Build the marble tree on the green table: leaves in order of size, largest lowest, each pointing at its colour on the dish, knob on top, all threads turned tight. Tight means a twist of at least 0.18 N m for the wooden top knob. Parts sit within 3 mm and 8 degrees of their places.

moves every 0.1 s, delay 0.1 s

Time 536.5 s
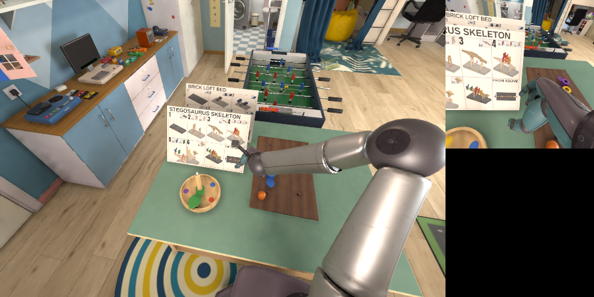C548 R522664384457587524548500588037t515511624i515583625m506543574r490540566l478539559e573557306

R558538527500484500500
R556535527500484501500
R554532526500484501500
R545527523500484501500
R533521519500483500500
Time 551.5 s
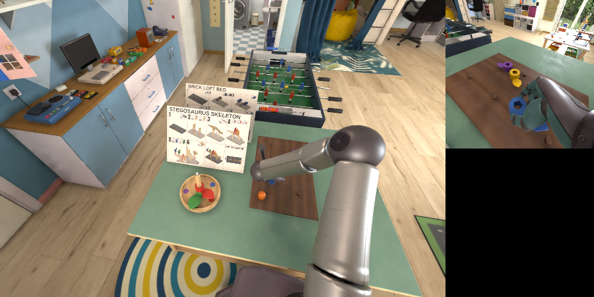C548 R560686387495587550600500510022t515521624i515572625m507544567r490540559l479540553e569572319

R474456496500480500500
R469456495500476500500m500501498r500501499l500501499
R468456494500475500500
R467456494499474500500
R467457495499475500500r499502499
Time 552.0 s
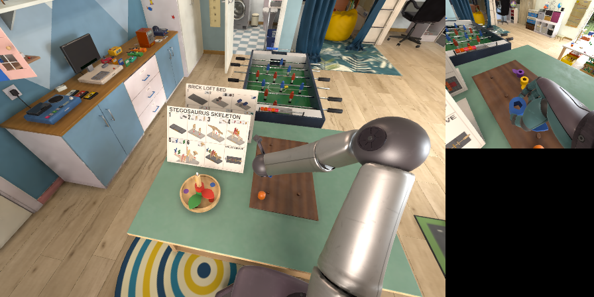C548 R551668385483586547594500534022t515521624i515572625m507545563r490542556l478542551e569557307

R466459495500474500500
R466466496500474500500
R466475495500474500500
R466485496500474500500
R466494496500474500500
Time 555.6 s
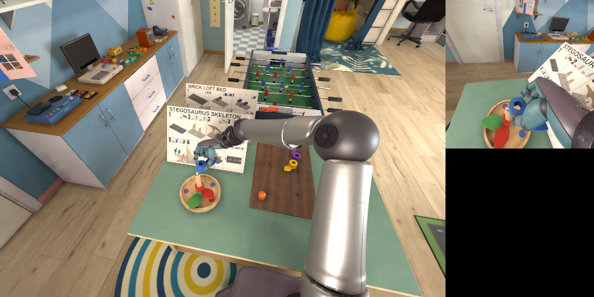C548 R478650369468587462423500564023t515521624i515572625m507545562r489543556l478542551e552559313

R486506487
R491510492
R496513498
R498515501
R499516501
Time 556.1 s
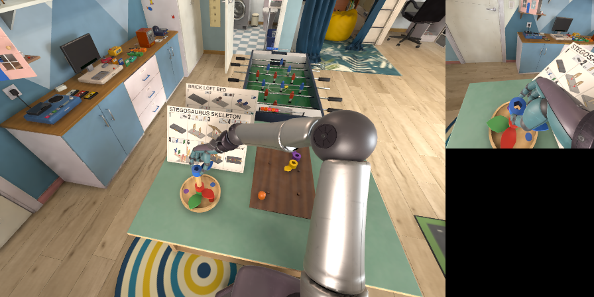C548 R473653364469587461422500563023t515521624i515572625m507545562r489543556l478542551e551559313

R499516501
R499520501
R499525502
R499533502
R500540502
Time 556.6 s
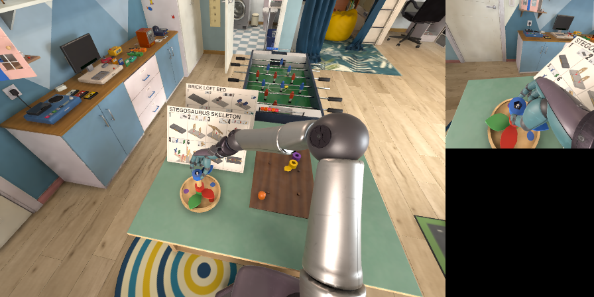C548 R473659364469587461422500563023t514521624i515572625m507545562r489543556l478542551e552563316

R500543502
R499541502
R499531502
R499520502t501518496i502482496
Rt500506499i501494499
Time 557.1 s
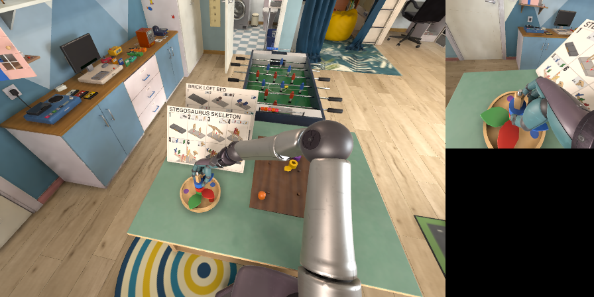C548 R473675364469587461422500563023t515521624i515571625m507545562r489543556l478542551e553572323

R499505501t500499500i500501500
Rt500497500i500503500
Rt500496500i500505500
Rt500495500i500506500m500499505r500498504l500498504
Rt500497500i500504500m500498507r500499503l500499503
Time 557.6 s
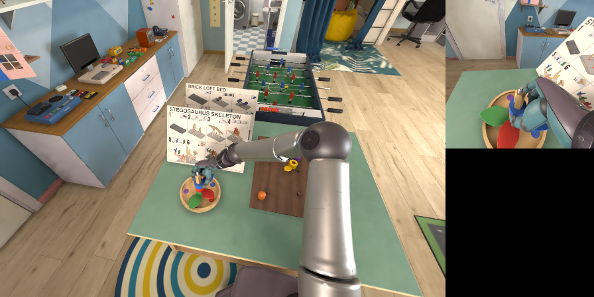C548 R473676364469587461422500563029t514517624i515576625m507545563r490543556l478542551e554574324

R500502502m500499508r500498506l501498506
Rm500500506r500499504l501500503
Rm500500504r500500504l500500503
Rm500500503r500500502l500500502
Rr500500502
Rr500500502l501500501
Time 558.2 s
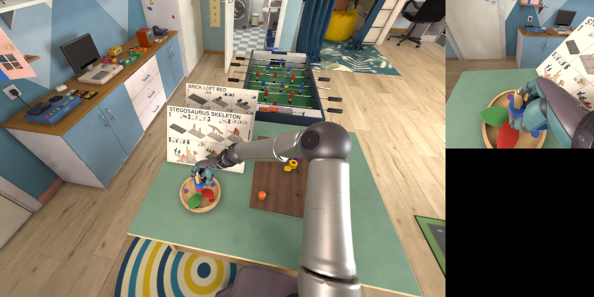C548 R473676364469587461422500563032t514514624i515579625m507543574r490541564l478540558e554574324

Rr500500502l501500501
hold
R499499501t501496500i500504500r500499501l500499501
R499494501
R499482502
R499465502t500499500e497468480
R499452502
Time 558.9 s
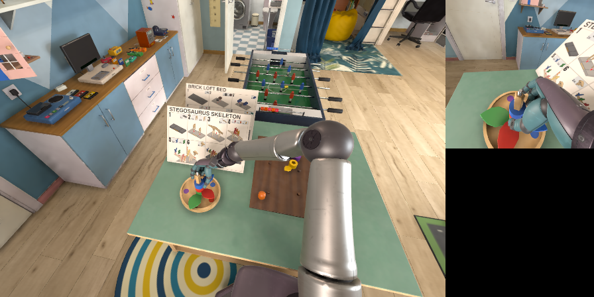C548 R473673364469587461422500563037t515511624i515583625m507543574r490540566l478539560e554573323

R500445501500502500500
R504452502499504500500
R511467504499506500500
R523483508499508500500
R538494512500509500500
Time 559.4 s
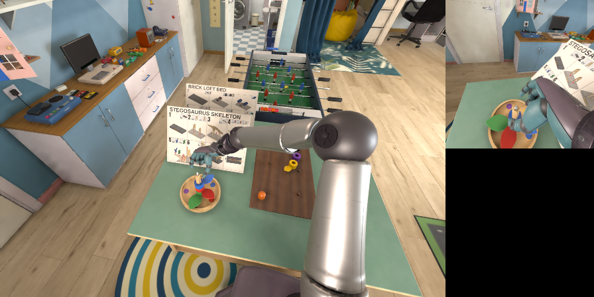C548 R475654365467587463425500566038t515511624i515583625m507543574r490540566l478539560e552559314

R552499515500509500500
R561501518500509500500
R565503519499509500500
R567506520499509500500
R568509520500509500500e528499488
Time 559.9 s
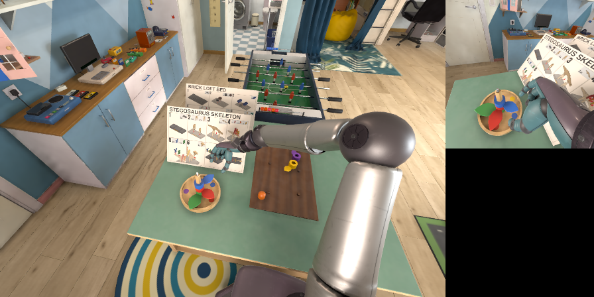C548 R494653370463587467433500574038t515511624i515583625m507543574r490540566l478539560e562557309

R568514520500509500500
R567517519500509500500
R568521519500509500500
R568522519500509500500
R568524519500509500500
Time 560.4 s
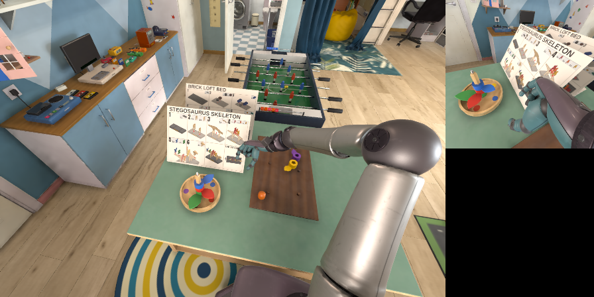C548 R524658378458587472444500583038t515511624i515583625m507543574r490540566l478539560e573560308

R568524519500509499500
R567524519500509499500
R568524519500509499500
R567524519500509500500
R568524519500509500500
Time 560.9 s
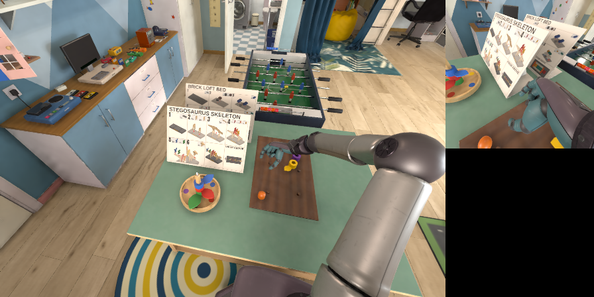C548 R552667386455587478455500589038t515511624i515583625m507543574r490540566l478539560e584568309

R567524519500509500500
R568523519500509500500
R568523519499509500500
R566522519500509500500
R562520518500510500500
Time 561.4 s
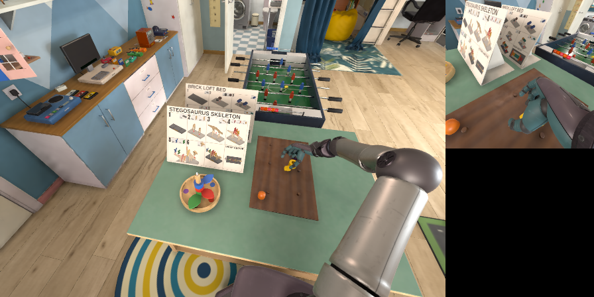C548 R579676394453586483467500594038t515511624i515583625m507543574r490540566l478539560e594581311

R551517515500510499500
R536513512500510499500
R522511509500509499500e505505498
R510509506500508500500
R503507504500507500500
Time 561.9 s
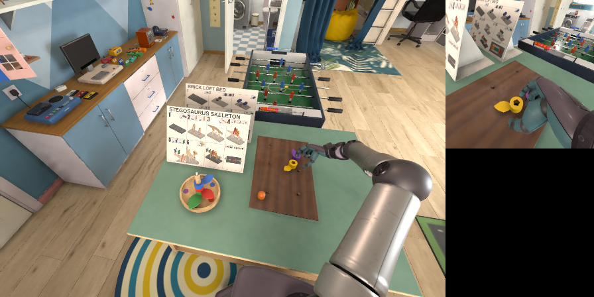C548 R596681398451587489478500598038t515511624i515583625m507543574r490540566l478539560e599592312

hold
R500503502
R499503502500501500500
hold
hold
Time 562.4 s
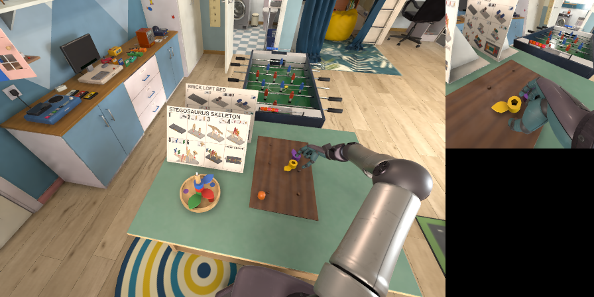C548 R597683399451587493485500599038t515511624i515583625m507543574r490540566l478539560e599591312

hold
R497503505
R494506509
R489513514
R487521517t500505500i500495500
R489526515
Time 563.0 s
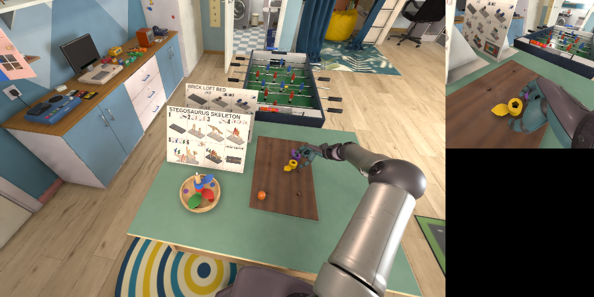C548 R595685402450587493485500599037t515511624i515583625m507543574r490540566l478539560e598593313

R493528510t500505500i500495500
R497523505t500504500i500495500
R499516502t500503500i500495500
R499510502t500504500i500495500
R500505502t500504500i500495500
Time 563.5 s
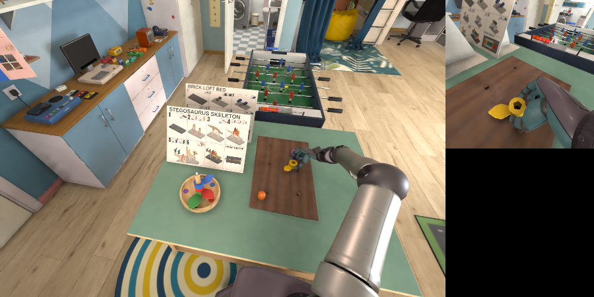C548 R592693404450586492485500599027t515517624i515575625m507543574r490540566l478539560e597601316

Rt500499500i500498500
Rt500508499i501492499m500500499r500500499l501500499
Rt501517496i502484496m500500497r500500497l501500497
Rt502524495i503478494
Rm500500497r500500497l501501497
Rt501524494i503477493m500500497r500500497l501501497
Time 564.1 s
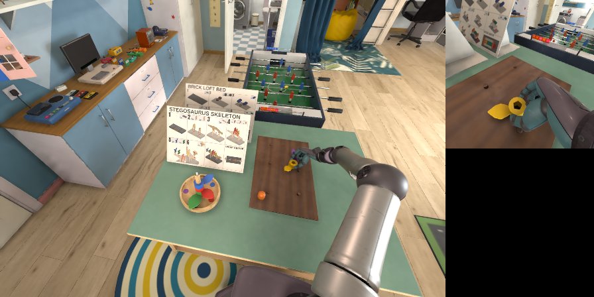C548 R592694405450587493485500599023t516520624i515571625m507543572r490540564l479539557e597602317

R500499501m500500497
R500496501m500500497r500500497l500500498
R500486502
R499476501500501500500t502523494m500500497r500501497l500500498
R494466499500503500500
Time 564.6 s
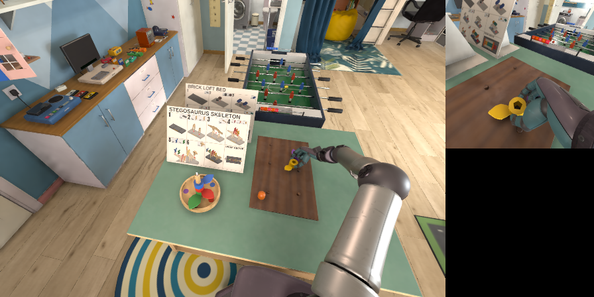C548 R592691405450587493485500599022t515520624i516571625m507543567r490540559l479540554e597600316

R486461496499506500500m500500497r500501498l500501498
R473458491499512500500
R461458486500516500500
R451459480500520500500m500501499r500501499l500501499
R445460477500521500500
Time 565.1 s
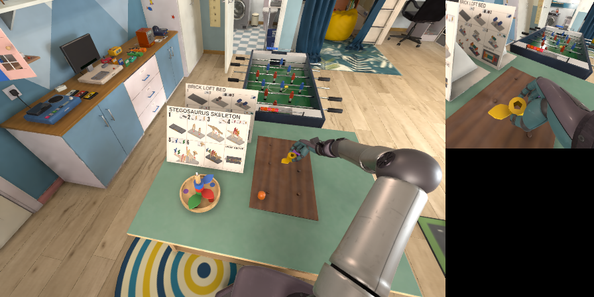C548 R584674402450587500499500600022t515520624i516571625m507543564r490541557l478541551e594581311

R442462476499522500500
R441463476499522500500t503523494m500501500r499501499
R442463476499522500500
R442464476499522500500
R441467475499522500500
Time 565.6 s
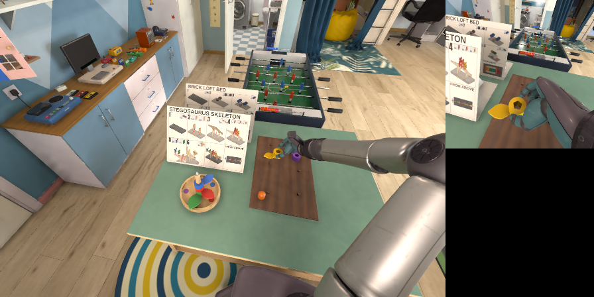C548 R561658392452586515529499596023t516520624i516571625m507545563r490543556l478541551e586557297

R439473475499523500500e486473471
R437482474499524500500e485481482
R436491474499524499500e478486494
R435497475499524499500
R435500476500525499500
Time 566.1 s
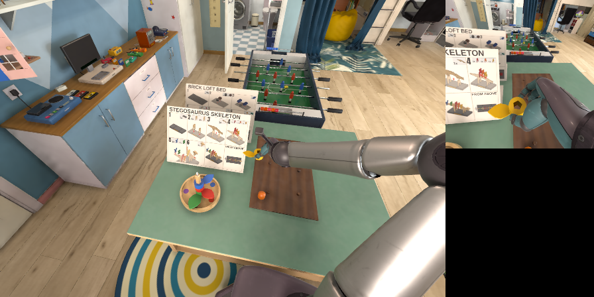C548 R539649383458586528556501583023t516520624i515571625m507545563r489543556l478541551e579548290

R435501476500525500500
R435501475500525500500
R434502475500525500500
R434502475500525499500
R434502475500525499500
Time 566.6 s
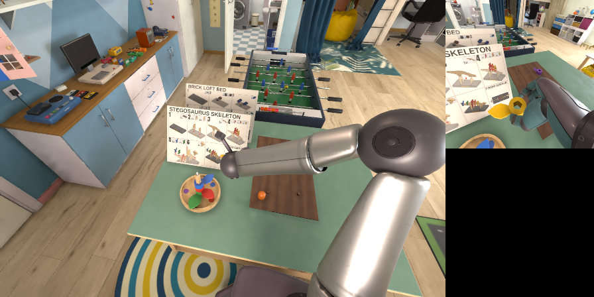C548 R511648372472586542583501555023t516520624i515571625m507545563r489543556l478541551e562549300

R434502475499525499500
R434502475499525500500
R434502475499524500500
R438502477500524500500
R443503479500524500500
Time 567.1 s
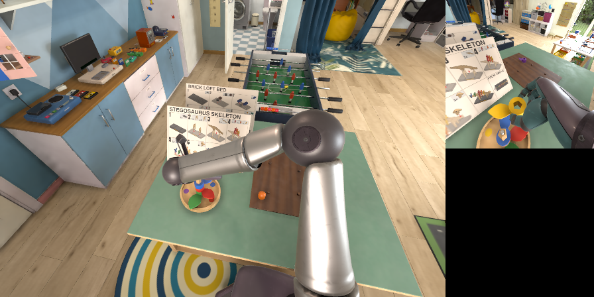C548 R485648361488587548597500523023t516520624i515571625m507545563r489543556l478541551e537558312

R457505484500525500500
R471506490500525500500
R485507496500523499500
R493507500500521500500e478509497
R497506501500515500500e485503495
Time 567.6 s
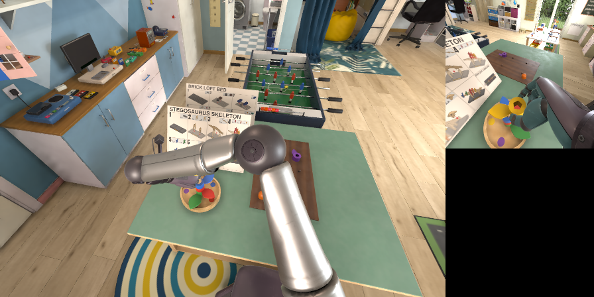C548 R472649356504587550600500492023t516520624i515571625m507545563r489543556l478541551e518569315

R499504502500510500500
hold
hold
hold
R500502506500501500500
R502502511500502500500
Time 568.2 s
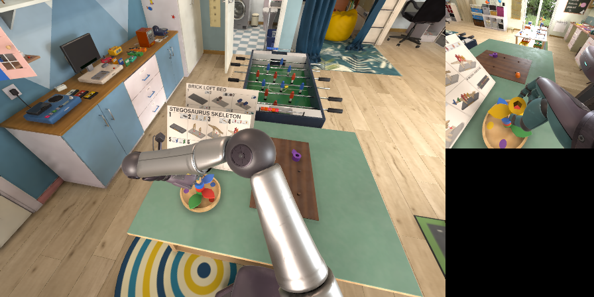C548 R472650356511587549597500478023t516520624i515571625m507545563r489543556l478541551e513571315

R505503518500503500500
R506504523500503500500
R505507520
R503510514
R501513507
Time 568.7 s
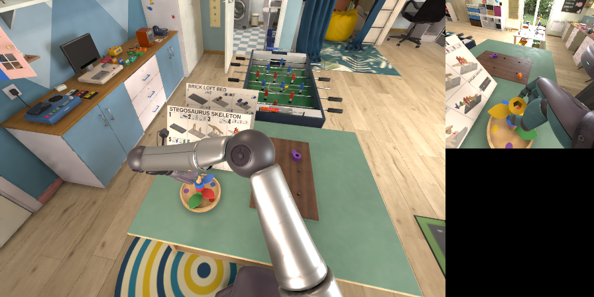C548 R473650361513587548597500475023t516520624i515571625m507545563r489543556l478541551e513573316

R500515503
R499516502
R499517501
R499521502
R499526501
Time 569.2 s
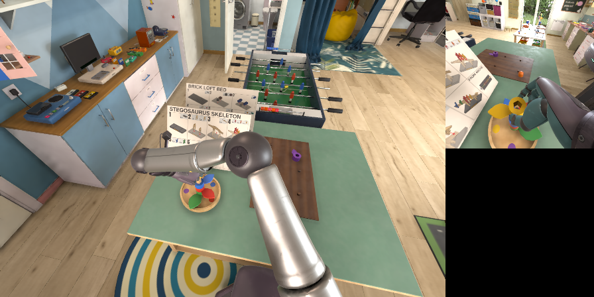C548 R474656363513586549597500474023t516520624i515571625m507545563r489543556l478541551e513576318

R500533502t500523494
R500535502
R500530502
R500522501t501518496i502484496
R500513501t501506499i501494499
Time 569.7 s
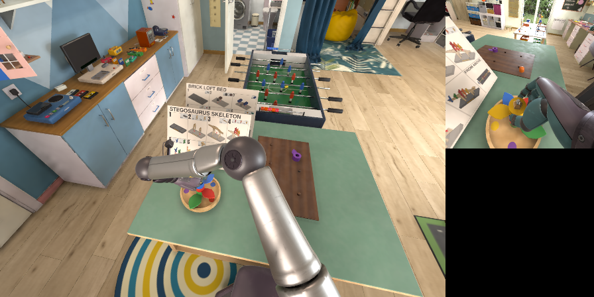C548 R474666363513586549597500474023t516520624i516570625m507545563r489543556l478541551e511582320

Rt501499500i500501500
Rt501497500i500503500
Rt500496500i500505500
Rt499496500i499507500m500499505r500500503l501499504
Rt499498500m500500506r500499503l500499503
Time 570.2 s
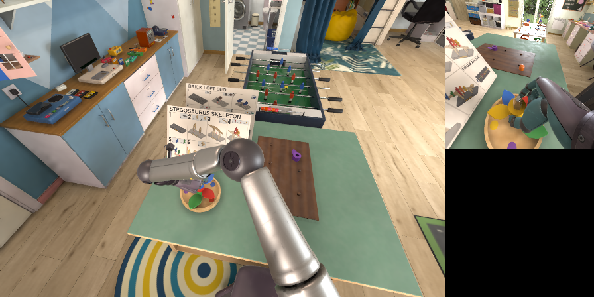C548 R474669363513586549597500474029t516516624i516574625m507545563r489543556l478541551e510583320

Rt499500500m500500506r501498507l501498505
Rm500500505r500499503l500499503
Rm500499505r500500502
Rt500501500r500500502l500500502
hold
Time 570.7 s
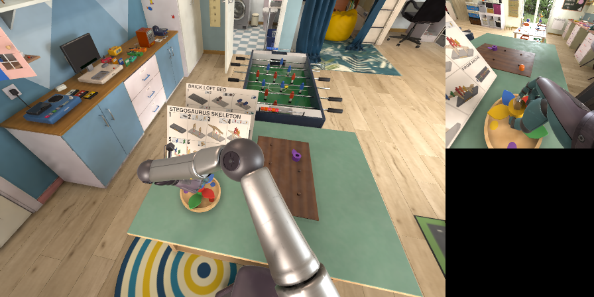C548 R474669363513586549597500474033t515514624i515579625m507544572r490541562l478539556e510583320

Rr500500502l501500502
Rr500500502l501500502
Rr500500502
R499500502t499496500i500504500
R499495502r500499501
R499483502t500497500
R499467501
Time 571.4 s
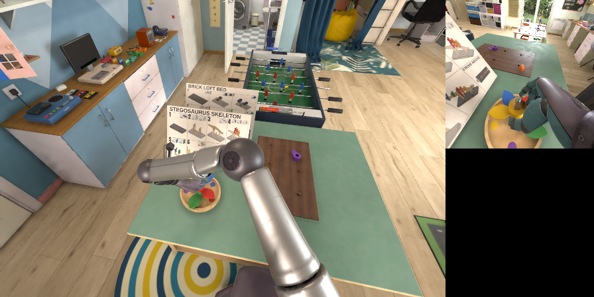C548 R474669363513586549597500474036t515512624i515582625m507544574r490541566l479539559e510583320

R500459501500499500500
R502461502499497500500
R511472506500494500500
R523485511500491500500
R538494516500489500500
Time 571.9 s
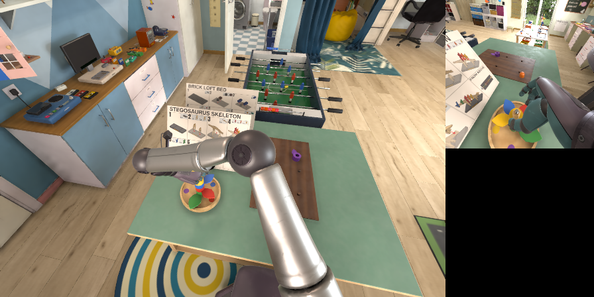C548 R476654364511587549598500478037t515511624i515583625m507544574r490540566l479539559e514574318

R551499520499488500500
R560502522499488500500
R564504524500488500500
R565506524500487500500
R565509525500487499500
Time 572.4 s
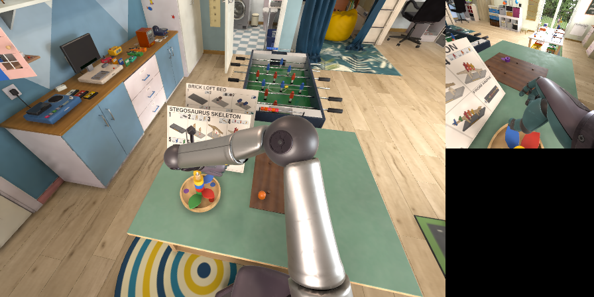C548 R497653372502587550600501495037t515511624i515583625m507544574r490540566l479539559e531564316

R566512525500487499500
R566516525500487500500
R566520525500487500500
R565521525500487500500
R565522525500488500500
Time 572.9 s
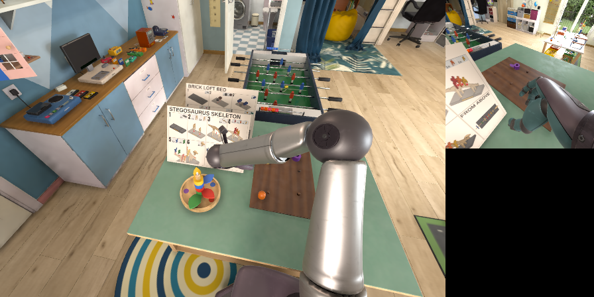C548 R524658382493586550599500513037t515511624i515583625m507544574r490540566l479539559e549559313

R565522525500488500500
R566522524499487500500
R566522524500487500500
R566522525500487500500
R566522525500487500500
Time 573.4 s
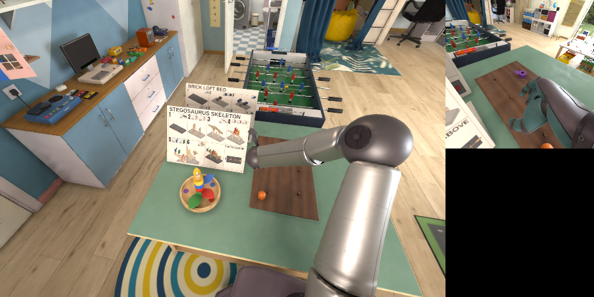C548 R550666391484587547595500531037t515511624i515583625m507544574r490540566l479539559e565559311

R566522526500487500500
R566522525500487500500
R566522525500488500500
R566521525500488500500e540520494
R564520525500488500500
